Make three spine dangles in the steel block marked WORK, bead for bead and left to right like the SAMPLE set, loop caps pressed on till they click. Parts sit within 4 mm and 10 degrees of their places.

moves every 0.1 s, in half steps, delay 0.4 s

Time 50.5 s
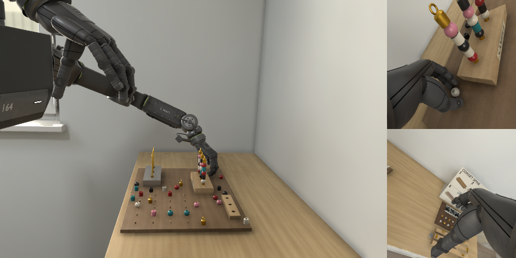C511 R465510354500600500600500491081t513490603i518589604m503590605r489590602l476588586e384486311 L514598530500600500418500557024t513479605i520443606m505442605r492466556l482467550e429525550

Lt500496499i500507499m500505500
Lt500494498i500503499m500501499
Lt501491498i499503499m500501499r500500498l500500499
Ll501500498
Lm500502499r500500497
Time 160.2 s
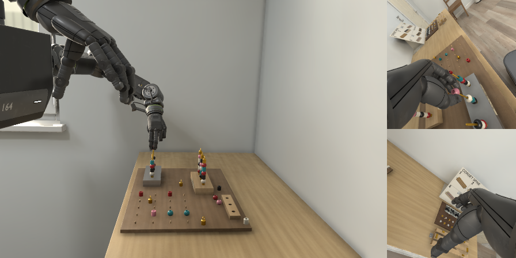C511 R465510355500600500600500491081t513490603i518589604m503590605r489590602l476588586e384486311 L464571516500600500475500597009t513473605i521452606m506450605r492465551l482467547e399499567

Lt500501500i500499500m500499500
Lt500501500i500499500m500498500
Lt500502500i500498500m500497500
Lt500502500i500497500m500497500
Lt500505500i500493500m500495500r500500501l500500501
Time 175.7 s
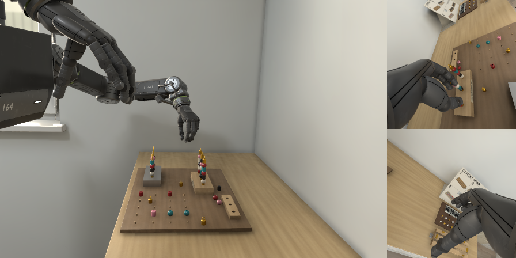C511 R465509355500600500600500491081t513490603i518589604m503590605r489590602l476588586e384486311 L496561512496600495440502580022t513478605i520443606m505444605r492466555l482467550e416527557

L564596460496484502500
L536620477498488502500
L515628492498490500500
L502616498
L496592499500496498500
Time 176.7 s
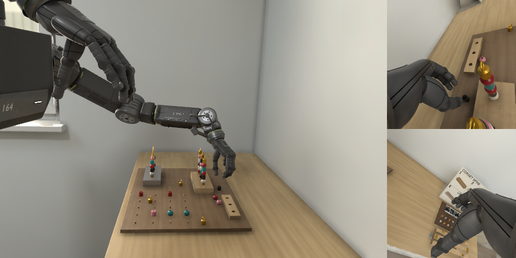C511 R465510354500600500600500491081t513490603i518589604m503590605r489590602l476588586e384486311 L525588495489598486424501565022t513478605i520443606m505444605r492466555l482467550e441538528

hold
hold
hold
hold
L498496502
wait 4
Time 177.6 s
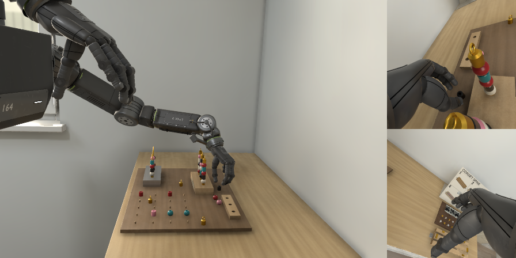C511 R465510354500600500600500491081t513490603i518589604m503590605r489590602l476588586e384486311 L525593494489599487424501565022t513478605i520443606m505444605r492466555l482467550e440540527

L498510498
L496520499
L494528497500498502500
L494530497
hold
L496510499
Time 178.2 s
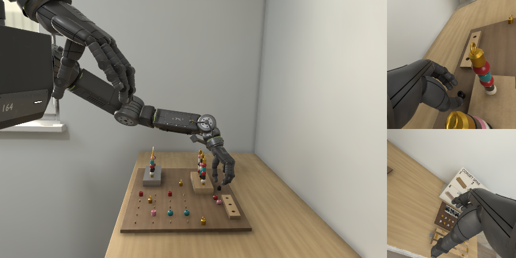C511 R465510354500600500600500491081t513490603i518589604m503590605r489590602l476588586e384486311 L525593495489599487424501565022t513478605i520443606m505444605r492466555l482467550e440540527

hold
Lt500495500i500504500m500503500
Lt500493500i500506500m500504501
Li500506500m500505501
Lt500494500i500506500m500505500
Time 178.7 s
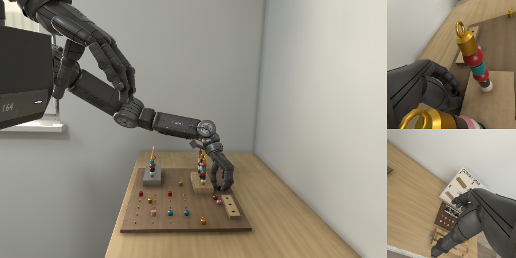C511 R465510354500600500600500491081t513490603i518589604m503590605r489590602l476588586e384486311 L524598494489598486423500564022t513478605i520443606m505444605r492466555l482467550e440541525

Lt500494500i500506500m500506500
Lt500494500i500506500m500506500
Lt500497499i500503499m500501499
L496502502t500493497i499503498m500502498r500500499l501500499
Lr500500498l501500498
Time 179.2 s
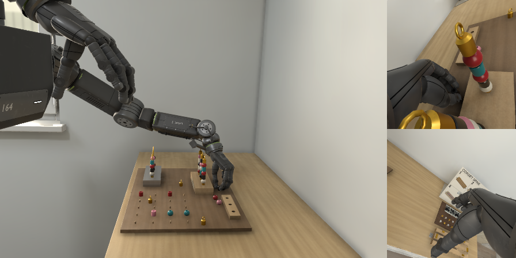C511 R465510354500600500600500491081t513490603i518589604m503590605r489590602l476588586e384486311 L524598494489598487423500564008t513471605i520450606m505449606r492466555l482467550e440541525

hold
Lt501495498r500500498l500500498
hold
Lt501495499r500500498l500499498
hold
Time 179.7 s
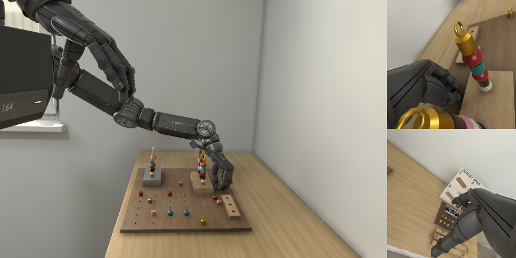C511 R465510354500600500600500491081t513490603i518589604m503590605r489590602l476588586e384486311 L524598494489598487423500564006t512469605i520452605m505450605r492466554l482467549e440541525

hold
L498484500
L498466500
L498432500500502500500
L498404500500504500500
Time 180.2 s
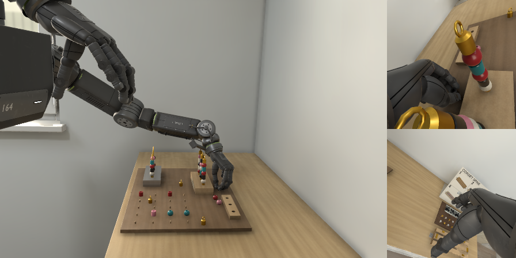C511 R465510354500600500600500491081t513490603i518589604m503590605r489590602l476588586e384486311 L524598494489598487423500564006t513470605i520452605m505450605r492466551l482466546e440541525

L498380500500506498500
L492370501500508498500
L477368507502510498500
L456378516502512498500
L425404527504516498500
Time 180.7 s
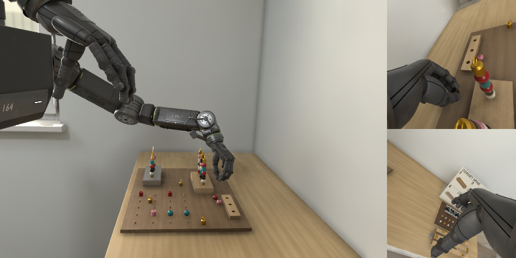C511 R465510354500600500600500491081t513490603i518589604m503590605r489590602l476588586e384486311 L524589494489599487424500565006t513470605i520452605m505450605r492466551l482466546e440539529

L396436539504518498500e432464589
L377466545504520498500
L367486549504522498500
L365500549502522498500
L367504549502522498500
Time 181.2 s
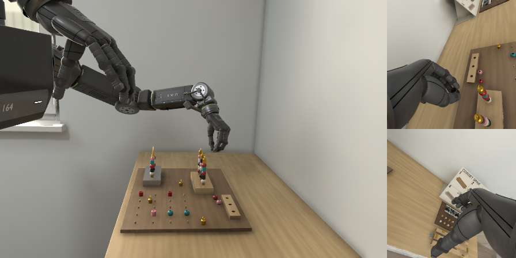C511 R465510354500600500600500491081t513490603i518589604m503590605r489590602l476588586e384486311 L519565496490599489428501570006t513470605i520452605m505450605r492466551l482466546e437531539

L367512547502520498500
L369516546504518498500
L372524544502516498500
L382528541502514500500t502494498
L405526534502512500500
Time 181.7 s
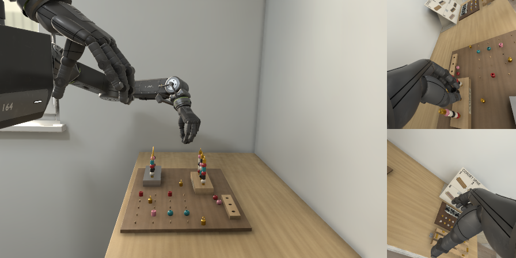C511 R465510355500600500600500491081t513490603i518589604m503590605r489590602l476588586e384486311 L491561507493600494440501580006t513470605i520452605m505450605r492466551l482466546e416522558

L432520524
L462512515
L481506508500502500500
hold
hold
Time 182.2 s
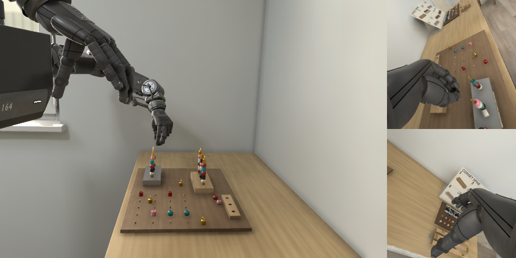C511 R465509355500600500600500491081t513490603i518589604m503590605r489590602l476588586e384486311 L468566515495600497449500586006t513469605i520452605m505450605r492466551l482466546e398498567

hold
hold
L496510500
L496520499
L494530499
L496532499
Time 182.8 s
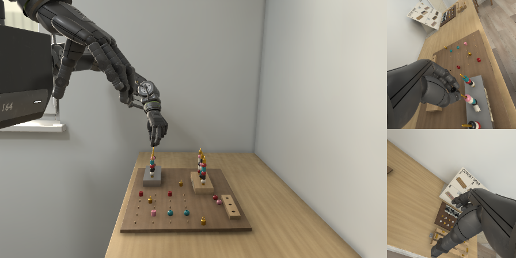C511 R465510355500600500600500491081t513490603i518589604m503590605r489590602l476588586e384486311 L464567516495600497450500586006t513469604i520452605m505450605r492466551l482466546e396492567

L498536500
L498538500t500496499
L498528502t500499500i500501500m500501500
Lt500501500i500499500m500499500
Lt500501500i500498500m500498500
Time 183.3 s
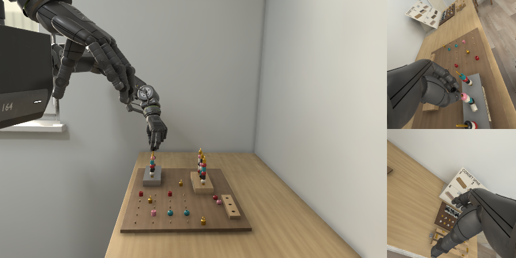C511 R465510355500600500600500491081t513490603i518589604m503590605r489590602l476588586e384486311 L464572516495600497450500586006t513469604i520452605m505450605r492466551l482466546e397494568

Lt500502500i500498500m500498500
Lt500502500i500497500m500497500
Lt500505500i500495500m500496500r500500501l500500501
Lm500497500r500500502l500501502
Lm500499500
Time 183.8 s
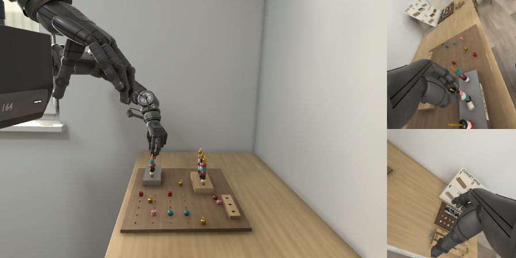C511 R465510355500600500600500491081t513490603i518589604m503590605r489590602l476588586e384486311 L464576516495600497450500586009t513471605i520450605m505449605r492466551l482466546e398498568

Lr500500502l500501502
Lr500500502
Li499500500l500500501
Ll501500501
Lr500500501
hold
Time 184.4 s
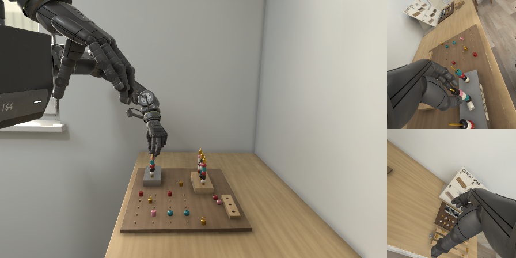C511 R465510355500600500600500491081t513490603i518589604m503590605r489590602l476588586e384486311 L464576516495600497450500586018t513476605i521445605m505445605r492466553l482467548e398498568

hold
L498488498
L498476498
L498464500
L498462500
L498472500
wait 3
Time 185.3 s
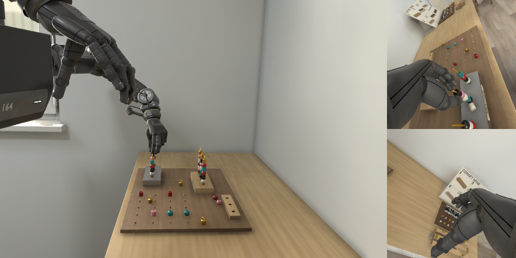C511 R465510355500600500600500491081t513490603i518589604m503590605r489590602l476588586e384486311 L464573516495600497450500586018t513476605i520445605m505445605r492466555l483467550e397496568

hold
Lt499501500i500499500
Lt499508501i499490502m499506497
Lt499520502i497478502m499517480
Lt500529499i495471499m500519465
Lt501527497i495476496m501511467
Li496487496m501501478
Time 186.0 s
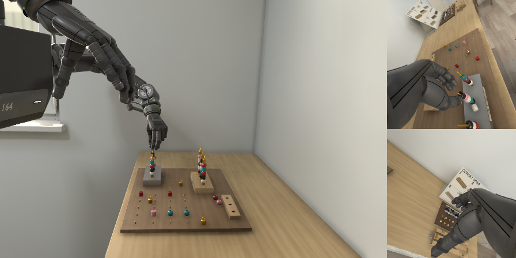C511 R465510355500600500600500491081t513490603i518589604m503590605r489590602l476588586e384486311 L464570516495600497450500586018t513476605i520445605m505445605r492466555l483467550e397494568

Lm500499490
hold
Lm500500498
hold
hold
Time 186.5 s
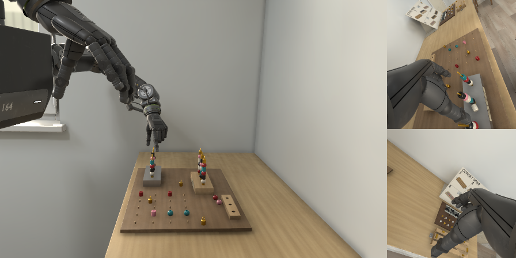C511 R465510355500600500600500491081t513490603i518589604m503590605r489590602l476588586e384486311 L464570516495600497450500586056t513508604i514414605m505464567r492466555l483467550e397494568

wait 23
Lt500494501i500502500
Lt500488501i500507500
Lt499487501i499509500
Lt500492502i500505501m500500499r500500499
Lt500499500i500498499r499500500
Lt500497499i500502499r500500501
Lt500500499i500500499r500500501
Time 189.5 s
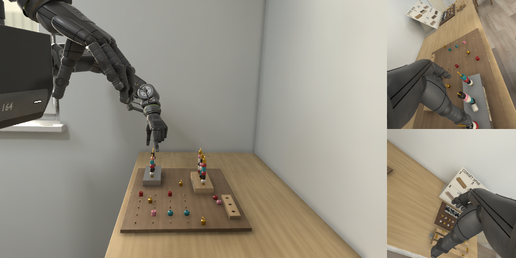C511 R465510355500600500600500491081t513490603i518589604m503590605r489590602l476588586e384486311 L464570516495600497450500586052t513505604i513418606m505463563r492466555l483467550e397494568

Lt500498500i500503500m500500501
Lt500490500i500511500m500500499r500500499
Lt500499500i500501500m500500501
Lt500496500i500504500m500501500
Lt500504500i500496500m500500501
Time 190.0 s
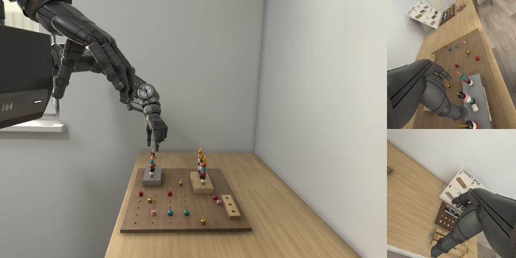C511 R465510355500600500600500491081t513490603i518589604m503590605r489590602l476588586e384486311 L464570516495600497450500586040t513496604i513424605m505463562r492466556l482467550e397494568

hold
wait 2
L502496486500504500500t500496500i500503500
L506492469502508498500t500491500i500509500
L513486438504514498500t500489500i500511500
L518480415505520495500t500490500i500511500
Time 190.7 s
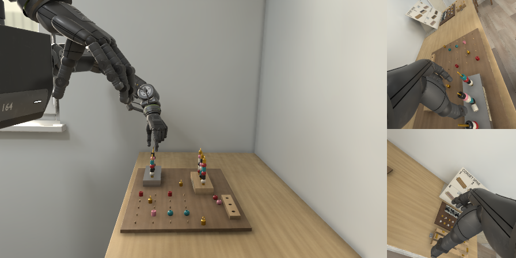C511 R465510355500600500600500491081t513490603i518589604m503590605r489590602l476588586e384486311 L464570516495600497450500586037t513495605i513427606m505463563r492466555l482467550e397494568

L525476394507524493500t500492500i500506500
L530472381509526491500t500498500i500505500e572632459
L535472375509528489500t500497500
L539476374509530489500t500494498i501509498m500500499
L554492383509534489500t500498500i500501500e613586416
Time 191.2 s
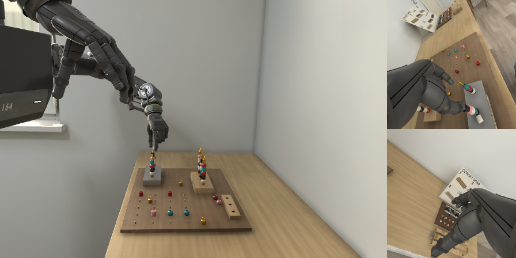C511 R465510355500600500600500491081t513490603i518589604m503590605r489590602l476588586e384486311 L466568508495600499456499590022t513485605i513437606m505463563r492466555l482467550e399502567

L570510399511536489500e616550413
L588532427511536489500e607526418
L599552454511534489500m500500501e591516422
L606566477509532489500e578508428
L607572489509530489500e570506427
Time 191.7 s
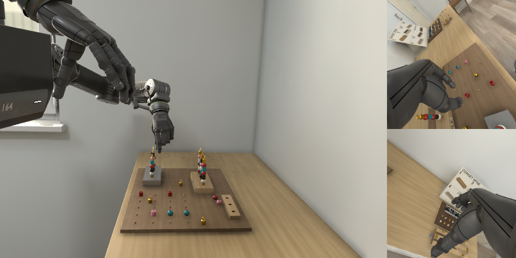C511 R465510355500600500600500491081t513490603i518589604m503590605r489590602l476588586e384486311 L473564486501600505472496596012t513478604i513445605m505463562r492466555l482467550e417527556

L608574495509528489500
L608574497509528489500
L604572497509526489500
L593568499507524491500
L567560502505518491500
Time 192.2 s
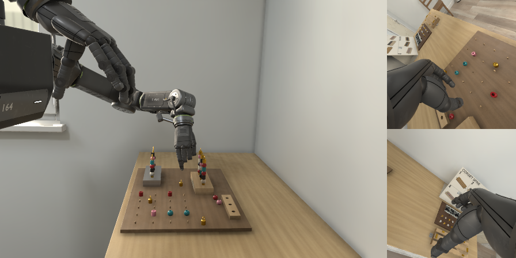C511 R465510354500600500600500491081t513490603i518589604m503590605r489590602l476588586e384486311 L492572474509599510496490599014t513480605i513442606m505463563r492466555l482467550e436531540

L541550505503510494500
L519532508
hold
L501506506
hold
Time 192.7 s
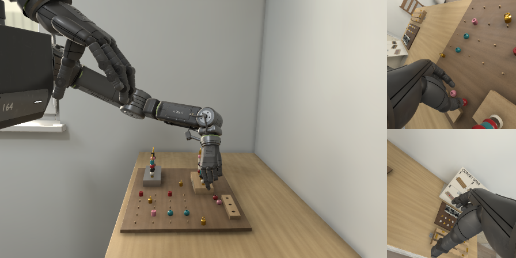C511 R465510354500600500600500491081t513490603i518589604m503590605r489590602l476588586e384486311 L515588472517598513516484597014t513480605i513442606m505463563r492466555l482467550e448533521

hold
hold
hold
L500508504
L503518506500502500500
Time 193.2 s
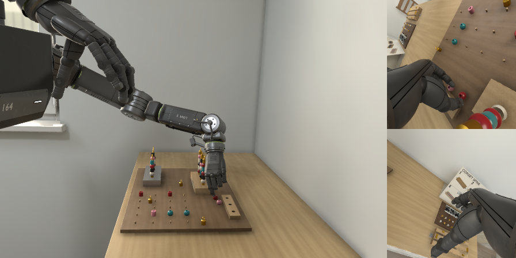C511 R465510354500600500600500491081t513490603i518589604m503590605r489590602l476588586e384486311 L518592473519597514517483597014t513480605i513442606m505463563r492466555l482467550e449533517

L503528508
L503528508
L503520506500500498500
L500510504
hold
Lt500496500i500503500
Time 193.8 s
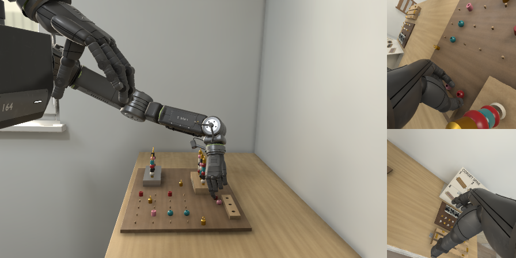C511 R465510354500600500600500491081t513490603i518589604m503590605r489590602l476588586e384486311 L519595473519597514518483597014t513480605i513442606m505463563r492466555l482467550e449534516

Lt500494500i500506500
Lt500494500
Lt500494500i501506500
Lt500494500i501506500
Lt500496500i501506500
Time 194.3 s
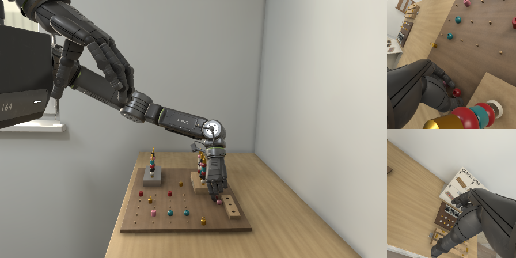C511 R465510354500600500600500491081t513490603i518589604m503590605r489590602l476588586e384486311 L519597474520597513518483597013t513479605i513443606m505463563r492466555l482467550e449535515

Lt500495498i500505498m500500499
Li501506498m500500497r500500498l500500498
hold
Lm500500497r500500497
Lm500500497l500499498
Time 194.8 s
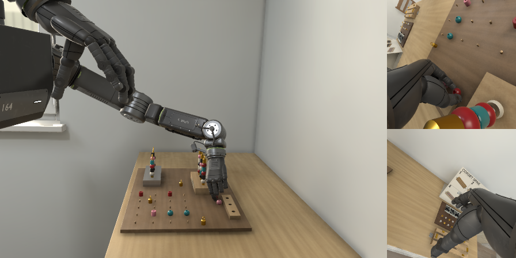C511 R465510354500600500600500491081t513490603i518589604m503590605r489590602l476588586e384486311 L519597474520597513518483597004t513473605i513448607m505463563r492466555l482467550e450535515

hold
hold
L496486502
L490470503
L463452507
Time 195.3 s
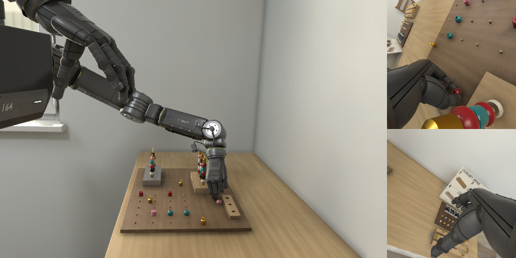C511 R465510354500600500600500491081t513490603i518589604m503590605r489590602l476588586e384486311 L519597474520597513518483597004t512473604i513449606m505463559r492466553l482467548e449535515

L429444511
L397442515
L379442517t502495499i500504498r500499499
L372442522
L371444530
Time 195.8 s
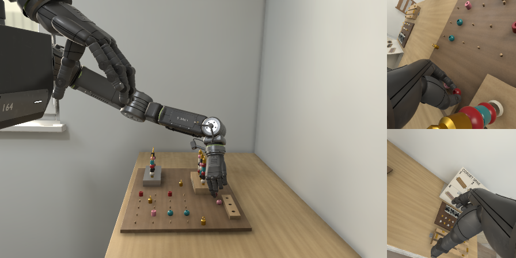C511 R465510354500600500600500491081t513490603i518589604m503590605r489590602l476588586e384486311 L518594474520597514518483597004t512473604i513450606m505463558r492466552l482466546e449534518

L377446545
L383448561
L393448578
L402450589
L411454594
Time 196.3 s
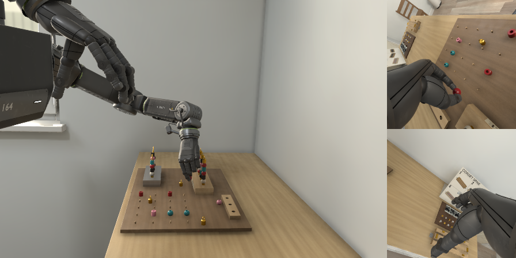C511 R465510354500600500600500491081t513490603i518589604m503590605r489590602l476588586e384486311 L496582478522597514517482597004t513473605i513449605m505463558r492465551l482466546e436531540

L420458590
L437466576
L453474556
L472484534
L486492516
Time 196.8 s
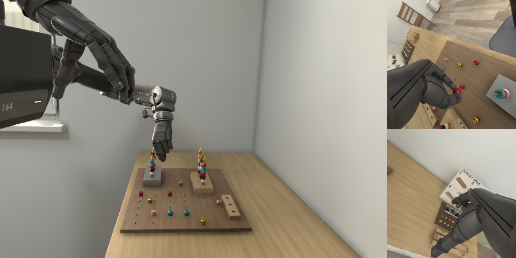C511 R465510354500600500600500491081t513490603i518589604m503590605r489590602l476588586e384486311 L474572492521597514517482597004t514473605i513449605m505463558r492465551l482466546e417520558

hold
hold
hold
hold
L496508500
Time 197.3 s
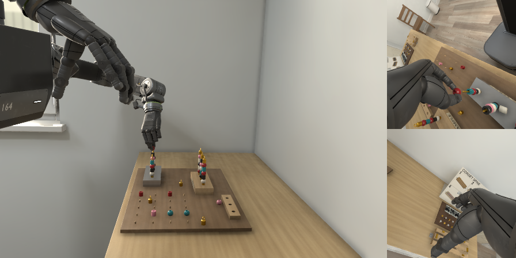C511 R465510354500600500600500491081t513490603i518589604m503590605r489590602l476588586e384486311 L465567503521597513518483597004t514473605i513449605m505463558r492465551l482466546e406509565

L494520501
L494528499
L496532499
L498534498
L498536500t500496499i501504499
L498528500t500499500i500501500
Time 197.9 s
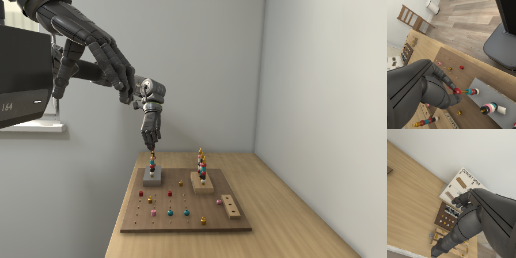C511 R465510354500600500600500491081t513490603i518589604m503590605r489590602l476588586e384486311 L465568504520597514518483597004t514473605i513449605m505463558r492465551l482466546e406509565

Lt500501500i500499500
Lt500502500i500498500
Lt500502500i500498500
Lt500503500i500497500
Lt500503500i499497500m500500501r500500501l500500501
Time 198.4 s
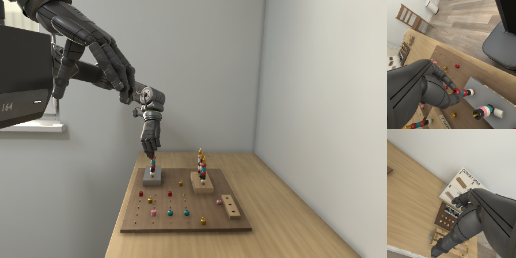C511 R465510354500600500600500491081t513490603i518589604m503590605r489590602l476588586e384486311 L465575503520597513518483597004t514473605i513449605m505463558r492465551l482466546e407511564

Lm500500502r500500502
Lr500501503l500501502
Lt499501500i500499500m500500502l500501502
Lm500500502r500500502l501501502
Lr500500502
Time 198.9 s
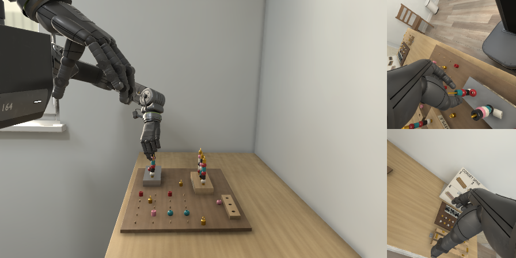C511 R465510354500600500600500491081t513490603i518589604m503590605r489590602l476588586e384486311 L465576503520597514518483597008t513476605i513446605m505463558r492465551l482466546e407511564

Lm500500502l500500501
hold
hold
hold
hold
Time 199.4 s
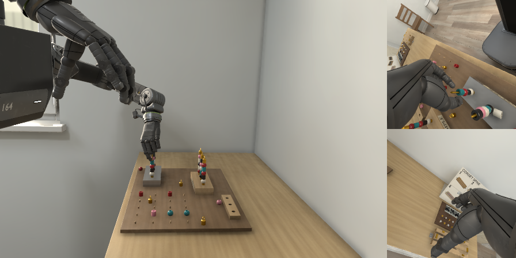C511 R465510354500600500600500491081t513490603i518589604m503590605r489590602l476588586e384486311 L465576503520597514518483597011t513477605i513444605m505463561r492466554l482467549e407511564

hold
hold
hold
hold
hold
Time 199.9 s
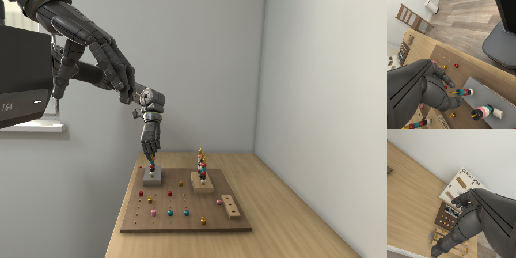C511 R465510354500600500600500491081t513490603i518589604m503590605r489590602l476588586e384486311 L465576503520597514518483597011t513478605i513444605m506463562r492466555l482467550e407511564

hold
hold
hold
L500484498t500502500i500498500
L509472493500498500500
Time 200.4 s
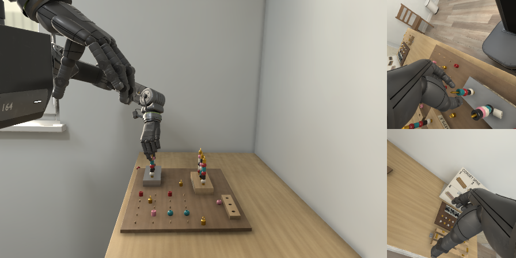C511 R465510354500600500600500491081t513490603i518589604m503590605r489590602l476588586e384486311 L465576503520597514518483597011t513478605i513444605m506463562r492466555l482467550e407511564

L537474475496492502500
L571490453493484507500
L597506434491478509500
L614514424491476509500
L619516419491474509500
L619518419491474509500
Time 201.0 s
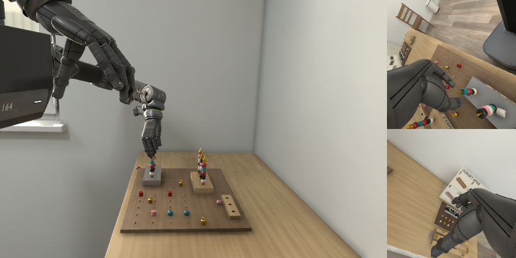C511 R465510355500600500600500491081t513490603i518589604m503590605r489590602l476588586e384486311 L466573503520597514517483597014t512479605i513442605m506463562r492466555l482467550e408512564

L617520419489472509500
L617524419489472507500
L615534421489472507500
L614544424491474507500
L606556429491474507500
